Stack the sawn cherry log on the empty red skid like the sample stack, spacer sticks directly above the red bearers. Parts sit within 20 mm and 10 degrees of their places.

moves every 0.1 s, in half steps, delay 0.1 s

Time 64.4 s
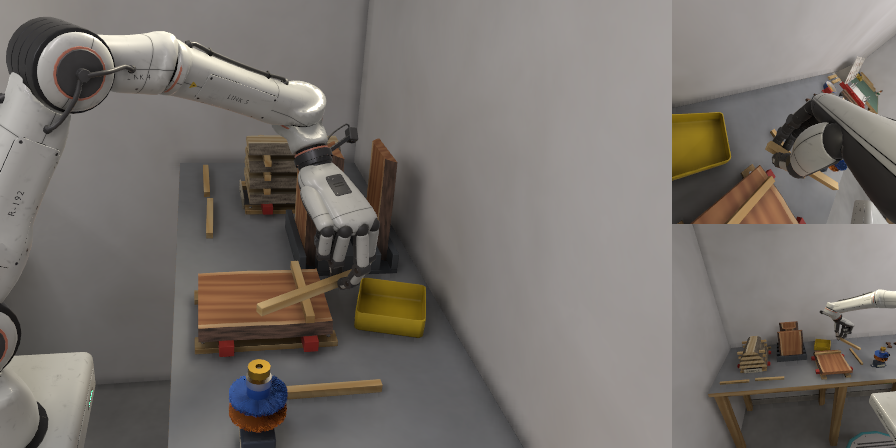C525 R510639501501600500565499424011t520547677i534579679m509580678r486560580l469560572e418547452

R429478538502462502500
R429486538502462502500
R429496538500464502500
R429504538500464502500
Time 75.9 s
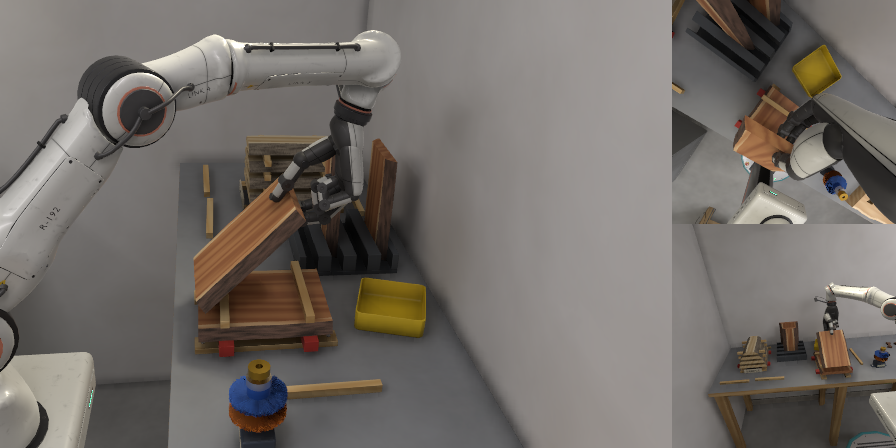C525 R483619522421560484558580513016t522548676i534585677m509586676r486561579l468560572e435559458

hold
R497498497497500505500
hold
hold
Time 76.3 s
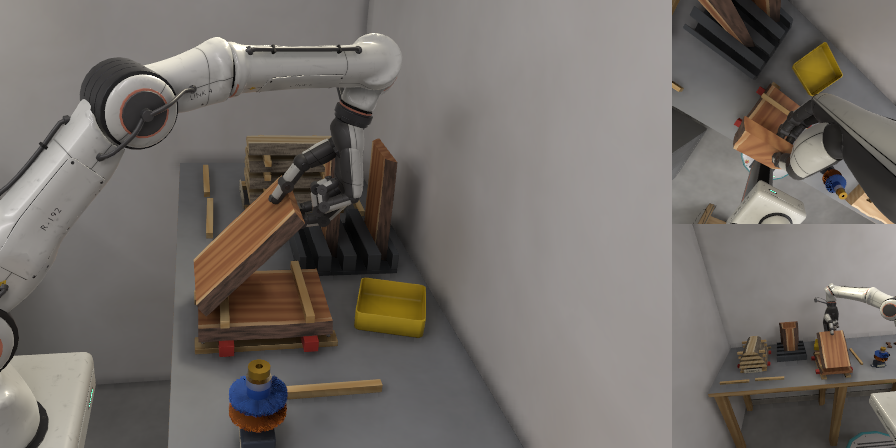C525 R483620521421559483557581512016t522548676i534585677m509586676r486561579l468560572e435560458

R497494497
hold
R497496495
R495496495
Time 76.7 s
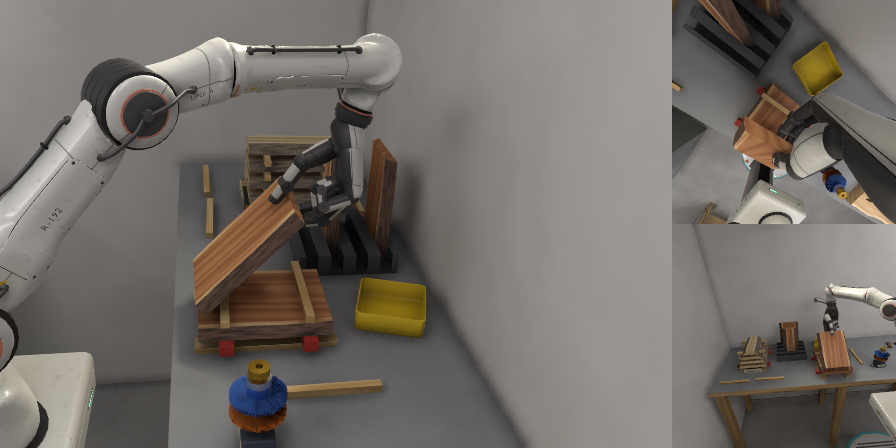C525 R483619521421558483557581512016t522548676i534585677m509586676r486561579l468560572e436560459

R495496495
hold
hold
R495510495499502504500
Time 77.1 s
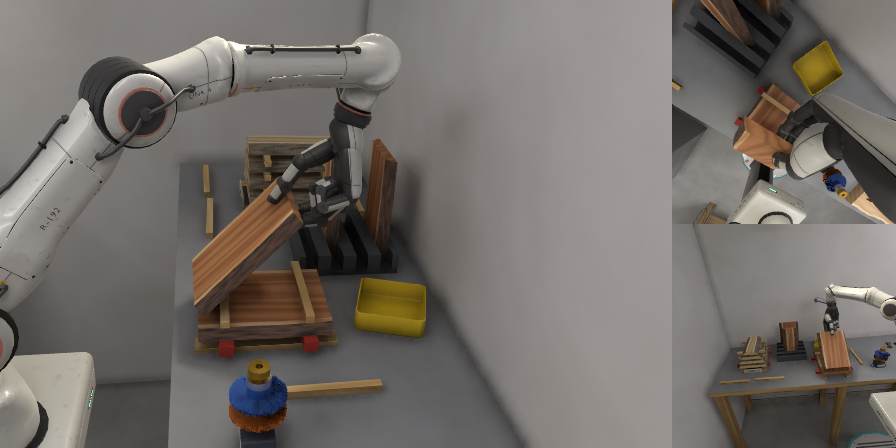C525 R483619521421559483557581512016t522548676i534585677m509586676r486561579l468560572e435560458

R493522495
R499532496
R510534498500502502500
R523538501
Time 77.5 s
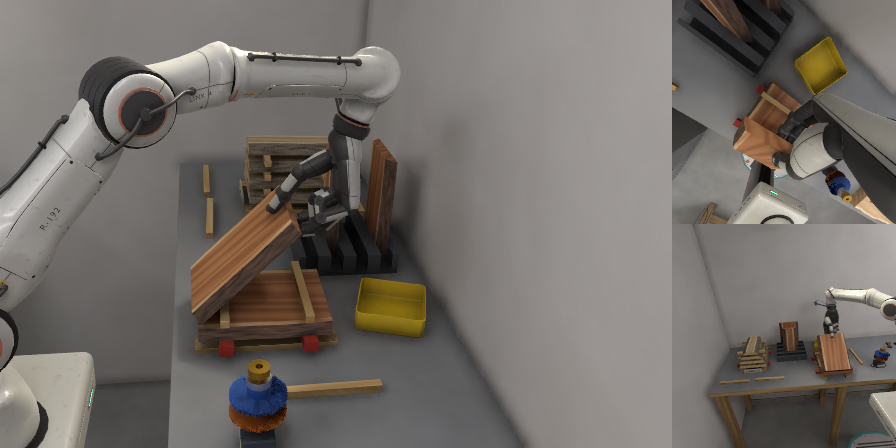C525 R483625521420558484557582511016t522548676i534585677m509586676r486561579l468560572e435560458

R529536502
R529540504
R528542504t504534486i496481493
R526542505
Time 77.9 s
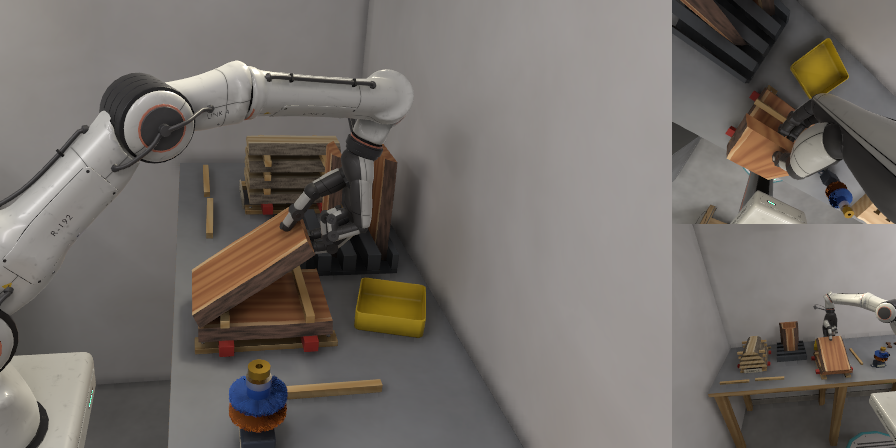C525 R489634522419557484556582511016t522550675i534587678m509587678r486561579l468560572e440565461

R523542503t504531487i496479492m498483492
R521546502
R519544502
R516538500t504528489i497476491m499480491
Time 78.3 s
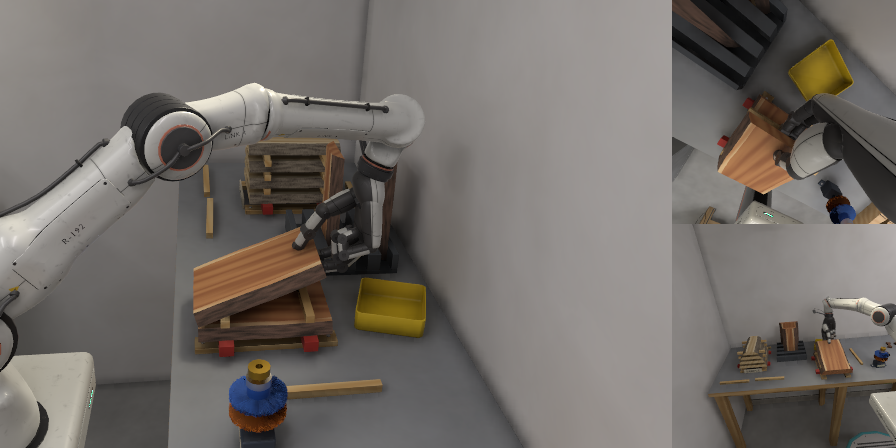C525 R494644523419556484555583511015t522553674i533589679m508590679r486561579l468560572e446572463

R512528499
R506514499t504526490i497475490m500478489
hold
hold
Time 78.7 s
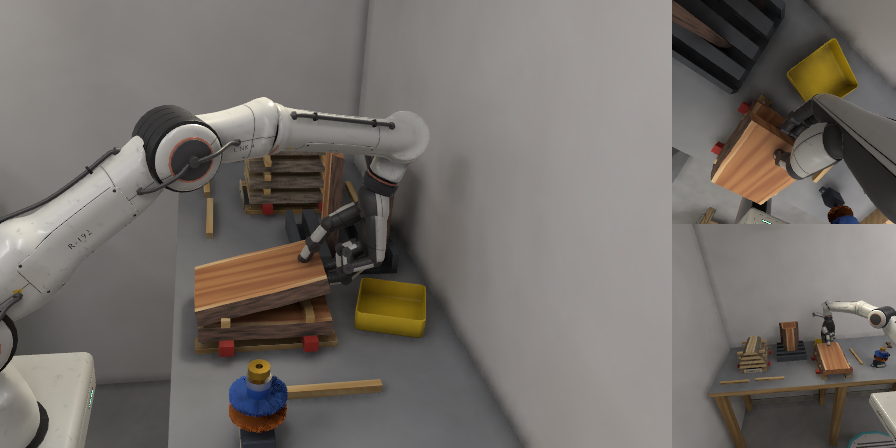C525 R496649524418555484554583511015t522554673i534590679m509590680r486561579l468560572e449576465

R500504498502500491500t502519493i496480493m498483492
R502510500t500507498i498493498m499494498
R502514500502502491500t500499500i500501500m499500500
R502514498t500499500m500501500
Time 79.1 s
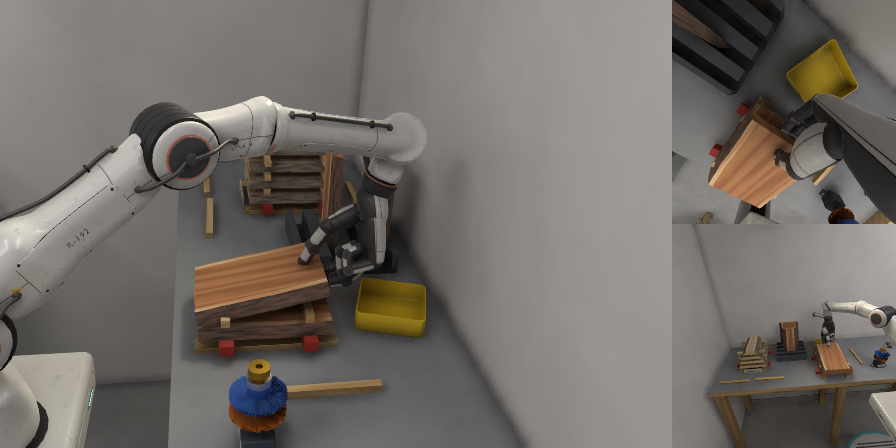C525 R497651524419557484556582511017t522553673i534592679m509591680r486561579l468560572e448575464

R500510498503500493500t500498500i500501500m500501499
R500510498t500498500i500500499m500501499
R500512498501500494500t500493501i499504499m500504498r500499502l500499502
R502514498t500485502i499505498m500506497r500496504l500500504
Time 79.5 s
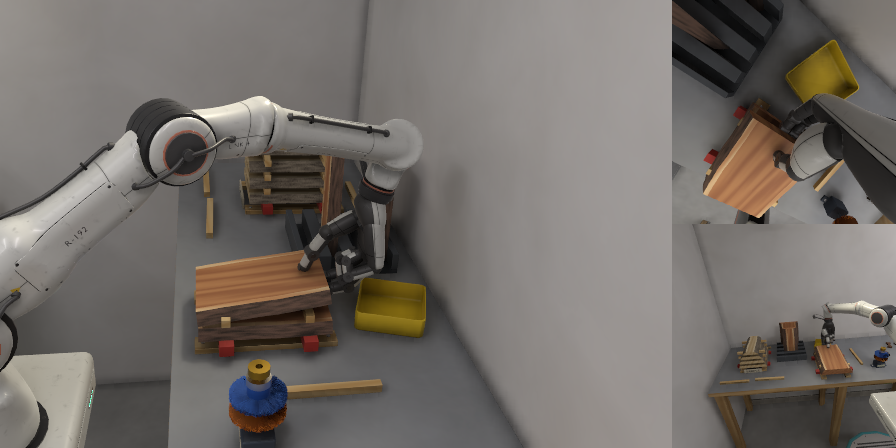C525 R497655524421560485559580511023t522551674i535595679m509595680r486561579l468560572e447574464

R510506500t499487502r500498508l501498505
R518506500t499492502i499501499r500499506l502497508
R523502501i500499500m500503500r500500504
R523500503t500499501i500498500m500502500r500500503l500500502
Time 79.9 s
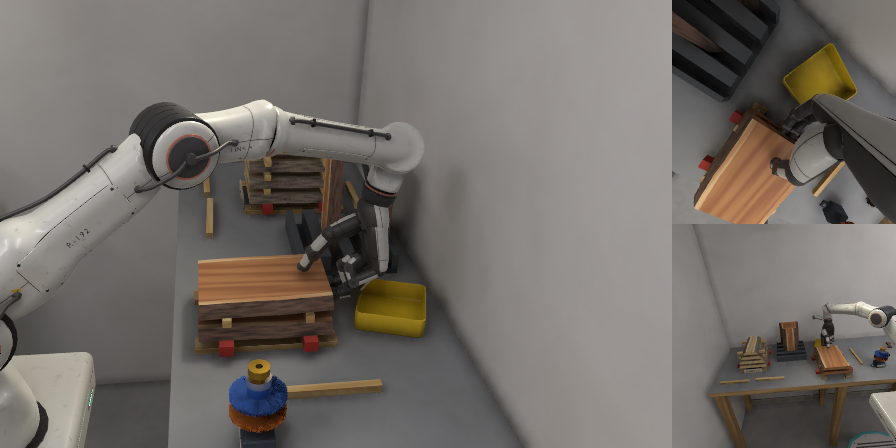C525 R500657524422561485560579511041t521537676i533600678m509598677r486558587l469557580e448575465

R521498504502500500500i500497500r500500503l500500503
R519496502i500497500m500499500r500500503
Rm500498501r500500503l501499503
Rm500497501r500500503
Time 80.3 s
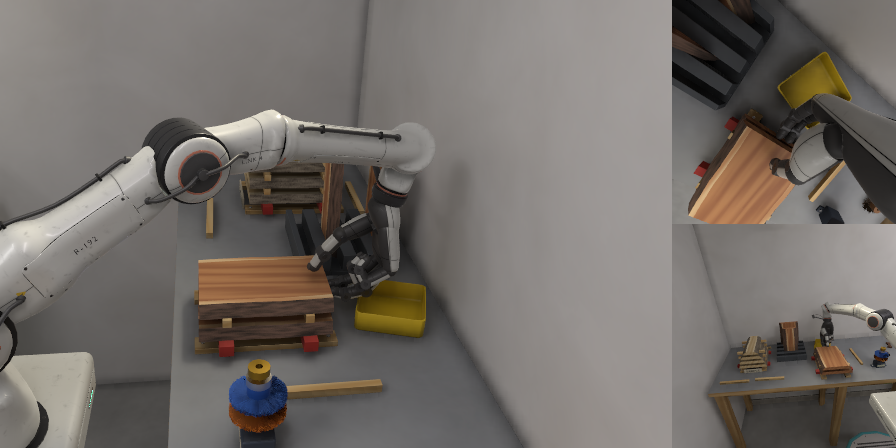C525 R504657525423562485560579512041t521536677i533597678m509600677r486558591l469556583e451581466

R498498498
hold
R500494498t500503500i500498500m500497500
R500480498i500499500m500498500
